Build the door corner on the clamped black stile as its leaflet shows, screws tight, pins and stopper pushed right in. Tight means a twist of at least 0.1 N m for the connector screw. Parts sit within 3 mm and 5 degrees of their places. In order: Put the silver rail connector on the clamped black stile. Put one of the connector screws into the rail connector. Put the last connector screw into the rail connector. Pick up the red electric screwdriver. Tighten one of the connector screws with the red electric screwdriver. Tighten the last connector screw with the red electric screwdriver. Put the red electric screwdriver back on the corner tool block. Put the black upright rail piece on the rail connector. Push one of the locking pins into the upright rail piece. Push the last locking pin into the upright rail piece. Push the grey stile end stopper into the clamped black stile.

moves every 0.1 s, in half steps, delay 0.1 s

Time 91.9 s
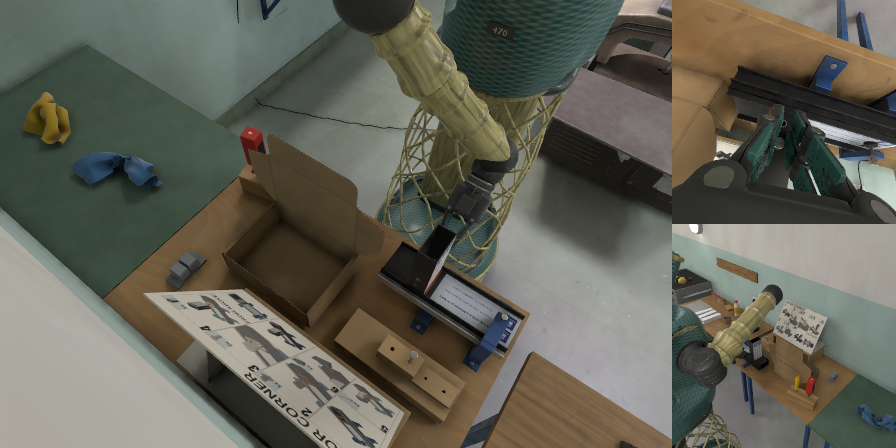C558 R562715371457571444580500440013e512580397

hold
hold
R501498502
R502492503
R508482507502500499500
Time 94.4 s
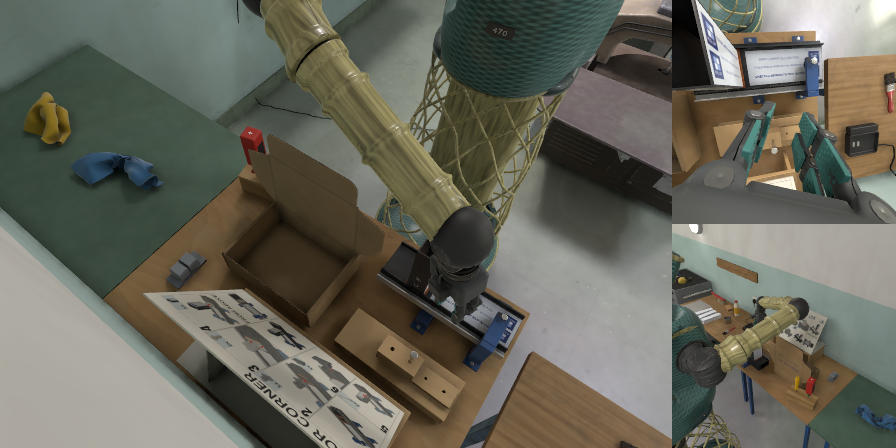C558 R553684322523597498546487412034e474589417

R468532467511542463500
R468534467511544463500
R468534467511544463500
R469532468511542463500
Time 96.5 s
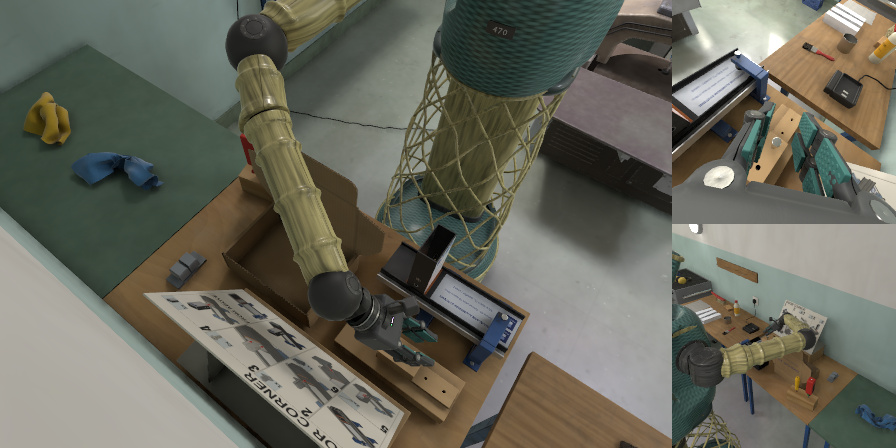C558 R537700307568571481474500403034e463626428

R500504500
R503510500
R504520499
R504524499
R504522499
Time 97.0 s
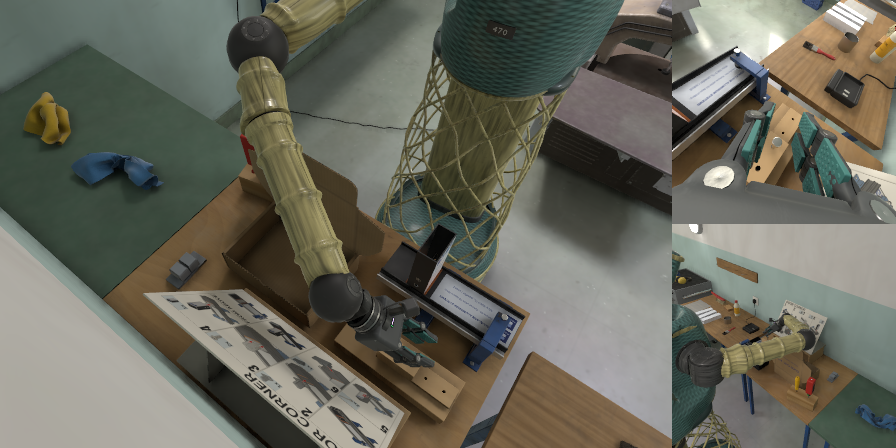C558 R538702307568571481474500403034e463627427

R504518499
R504512499
R504508499
hold
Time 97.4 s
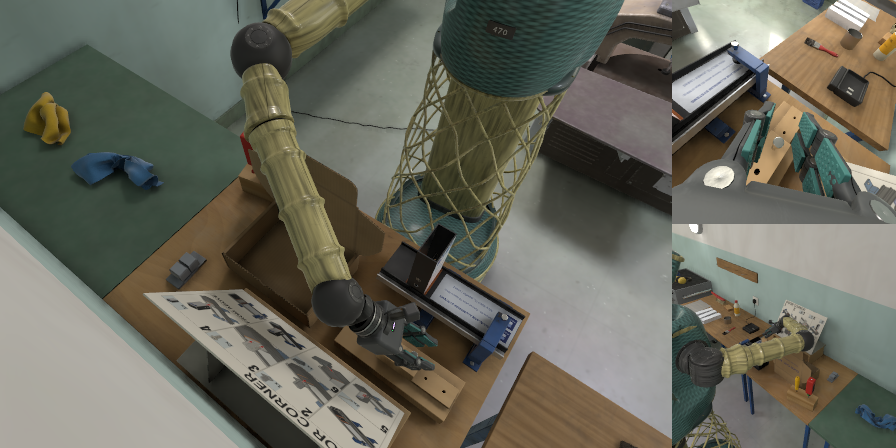C558 R539706307568571481474500403034e465629427

hold
R500500500500500500466
hold
hold
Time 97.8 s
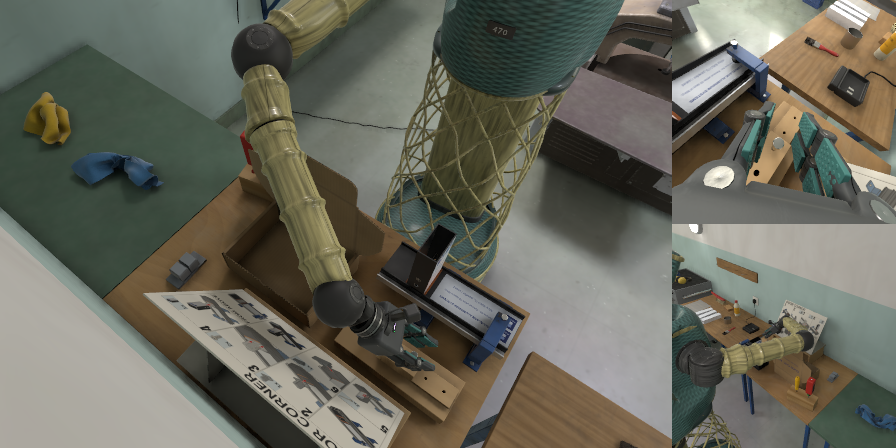C558 R539707307568571481474500403034e465629426

hold
hold
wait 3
R500492500
R500482500
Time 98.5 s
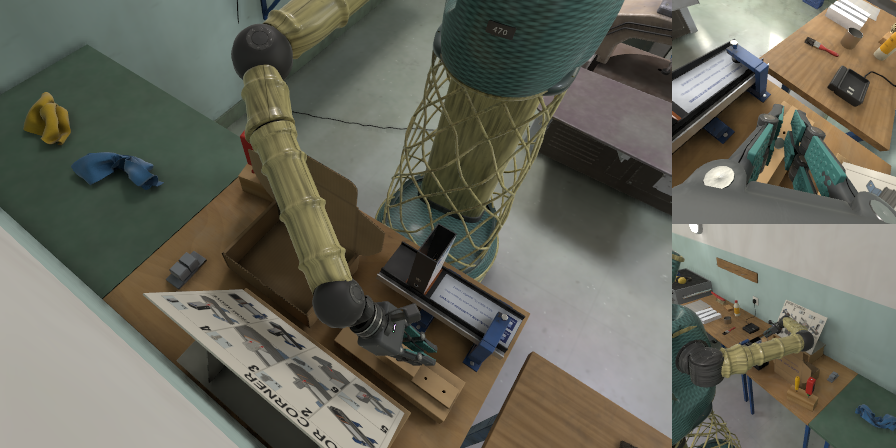C558 R539707307568571481474500403013e465629426

R500466500
R501454502
R504442505500498503500e490466503
R512440508499496506500
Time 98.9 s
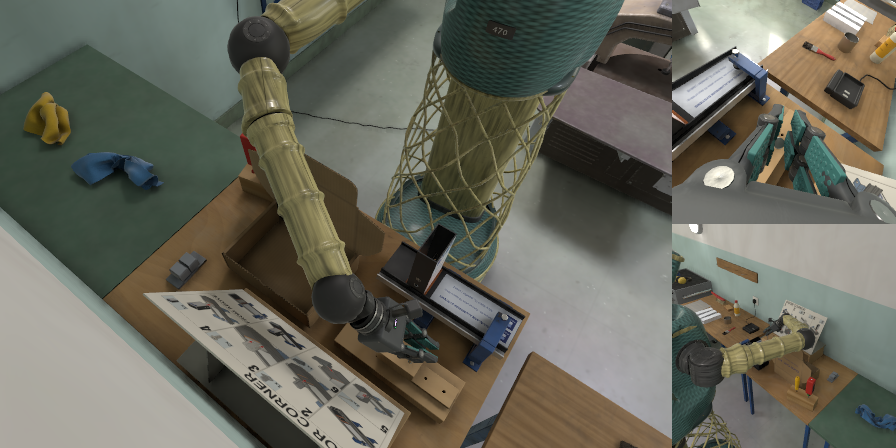C558 R539700307568571481474500404013e463625427

R527446517497492512500
R546460532492486522500
R568480550489480534500e510416487
R583496562485474542500e530398471
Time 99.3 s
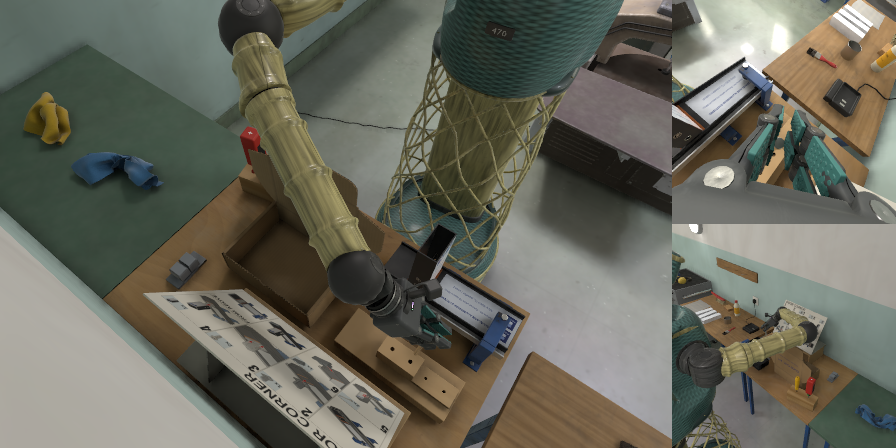C558 R544689311562576483480494402013e462613427

R593506569485472548500e553380458
R596510572486472550500e575372450
R590512574484470551500e596370447
R584516579486468550500e611380447
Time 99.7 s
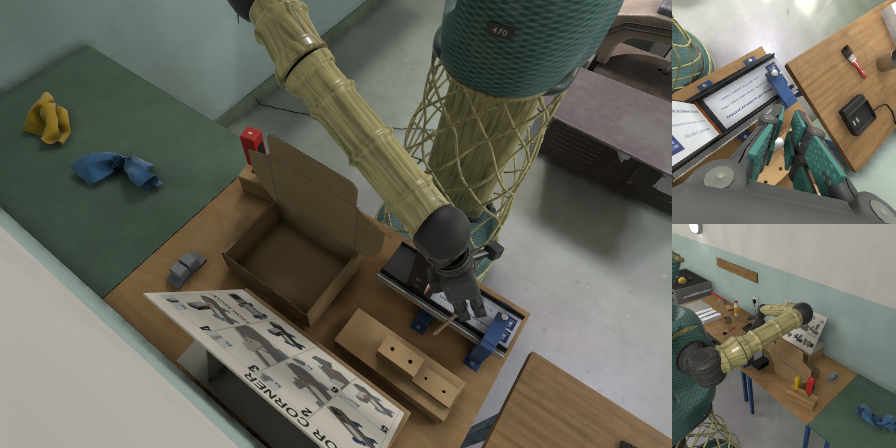C558 R564690325536591483504480402013e473588419

R576524585486466550500e627392447
R567532590487466548500e637408450
R559540596489466547500e642432453
R554544600489464547500e646454455
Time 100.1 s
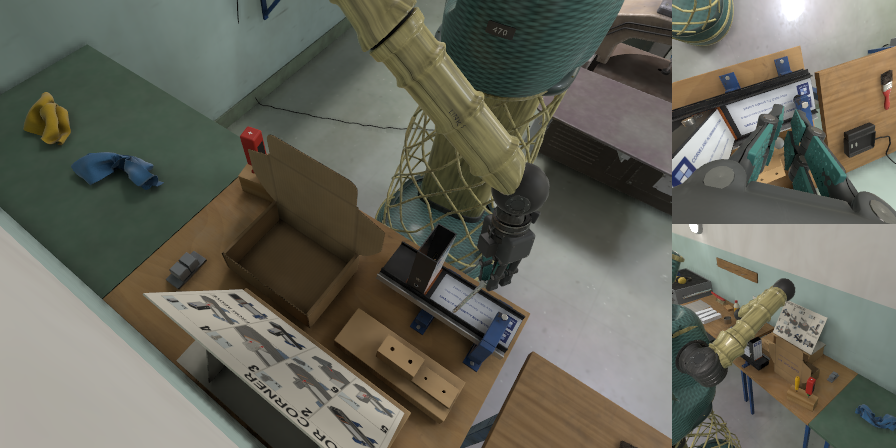C558 R581695344506597477537476410013e499564408

R553544601489464547500e649476455
R550544601489464547500e616526453
R541546596488466546500e569578452
R521546588487472541500e541608455
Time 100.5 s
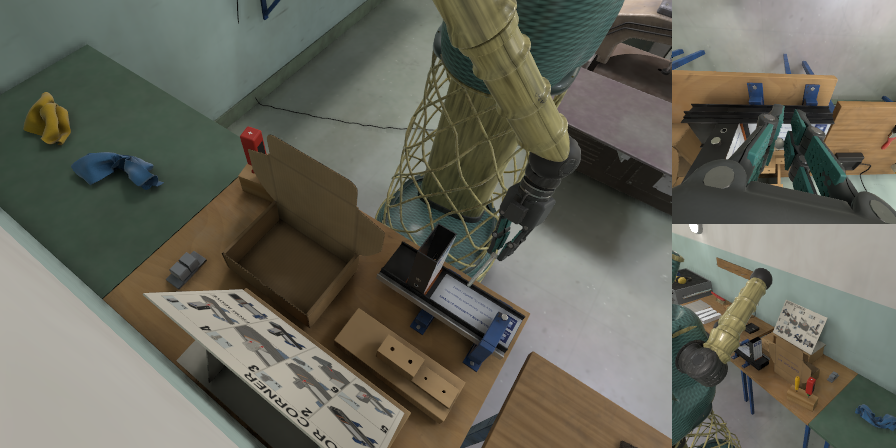C558 R593705366480592466566487426013e528560398

R490548577485480535500e508622463
R463548566482486529500e474632474
R442546552483494521500e441630491
R433540538484500515500e455590498
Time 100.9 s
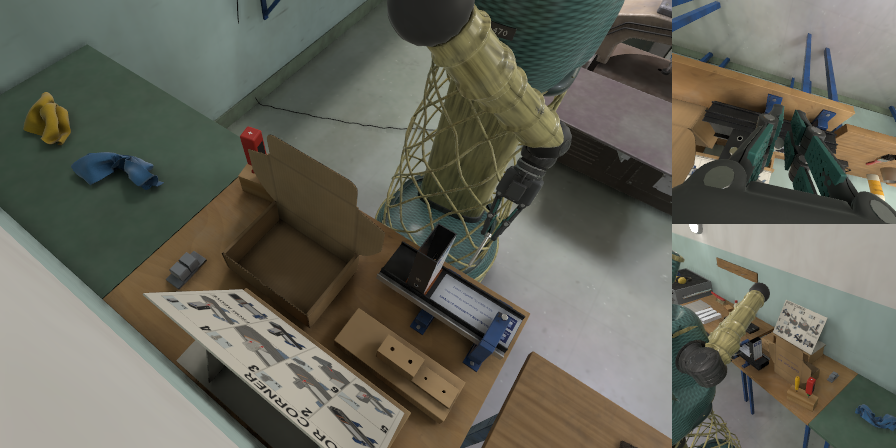C558 R592716383464579451580499440013e530585390

R443530525487500510500e480548501
R464518516492500506500
R483510508
hold
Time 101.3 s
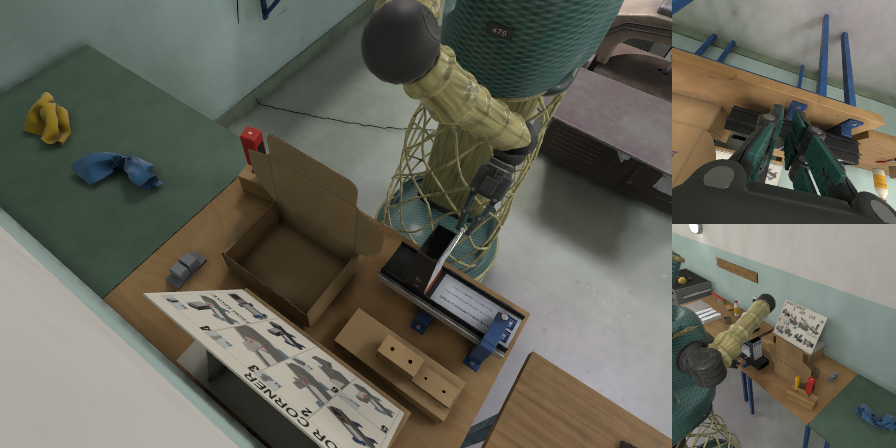C558 R580722389459571443580499440013e523597390

R497500500501502502500
hold
hold
hold
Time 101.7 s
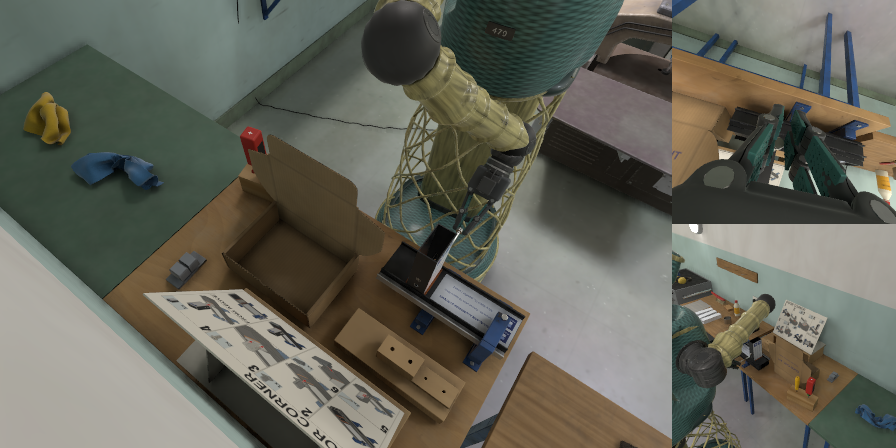C558 R579723389457571444580500440013e523598390

hold
hold
R498500501
hold
hold
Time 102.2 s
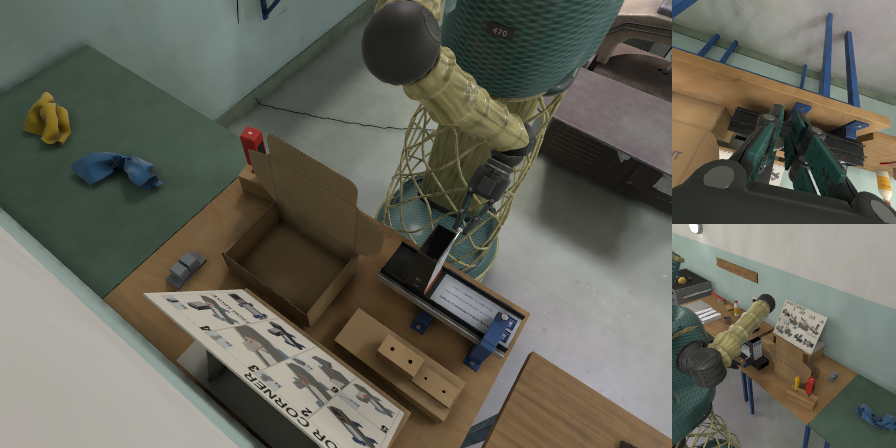C558 R579723389457571444580500440013e523598390

R500500500
hold
R500500500
R496500501
R490502500498502501500
R486502498
R485500497
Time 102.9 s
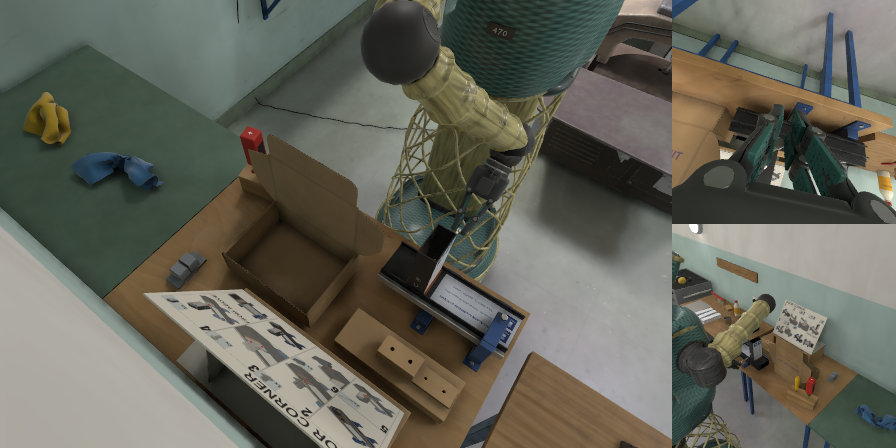C558 R578723389457571444579500439013e523598390

R487500493
R490500490
R488500484e484498505
R484500480
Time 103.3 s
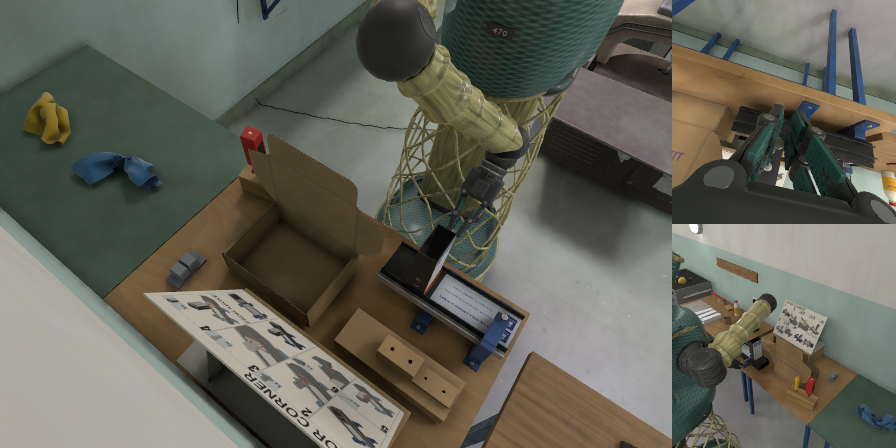C558 R575723388456570444579500439013e521596391

R479500473
R475500469
R475500466e476484509
R474498464e475486510
